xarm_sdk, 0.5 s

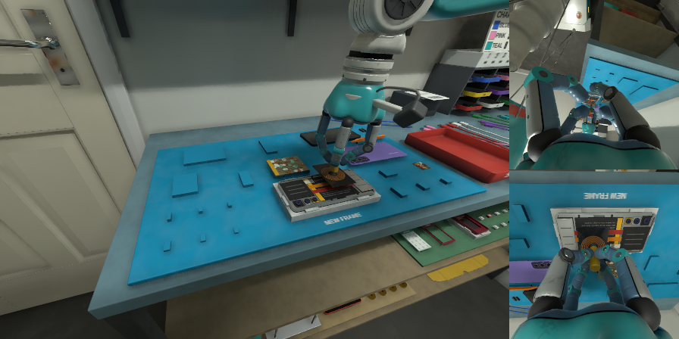R 353 -305 78, 0 5 -100, 83 56 3, 7, tips 0 -10 122, 10 0 122, 0 11 123, -10 0 122. L 356 123 159, -7 -41 -91, 63 68 -36, 6, tips 0 0 123, 19 0 91, 0 -19 91, -19 0 91. Base. Head -27 35. Camera 155 -40 261, 73 -37 -57, -45 -89 0
right.set_servo_cartesian([352.7, -304.9, 78.0, 178.5, -2.2, 124.0])
right.set_gripper_position(48)
right.move_thumb(0.0, -9.7, 122.1)
right.move_index(10.2, 0.0, 122.2)
right.move_middle(0.0, 10.8, 122.7)
right.move_ring(-10.3, 0.0, 122.3)
left.set_servo_cartesian([356.2, 123.3, 158.9, -158.5, 12.0, 141.9])
left.set_gripper_position(39)
left.move_thumb(0.0, 0.3, 123.0)
left.move_index(19.4, 0.0, 91.2)
left.move_middle(0.0, -18.9, 91.2)
left.move_ring(-19.4, 0.0, 91.2)
base.move(0.0, 0.0, 0.0)
head.move(-27.0, 35.0)

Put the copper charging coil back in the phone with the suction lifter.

right.set_servo_cartesian([338.7, -298.7, 75.8, 178.7, -2.7, 124.0])
right.set_gripper_position(0)
right.move_thumb(0.0, 12.3, 106.1)
right.move_index(-20.9, 0.0, 97.0)
right.move_middle(0.0, -21.3, 96.7)
right.move_ring(20.7, -2.0, 97.3)
left.move_thumb(0.0, 0.1, 123.8)
left.move_index(19.6, 0.0, 91.6)
left.move_middle(0.0, -19.1, 91.8)
left.move_ring(-19.6, 0.0, 91.6)
base.move(0.0, -0.1, 0.0)
head.move(-27.0, 35.1)
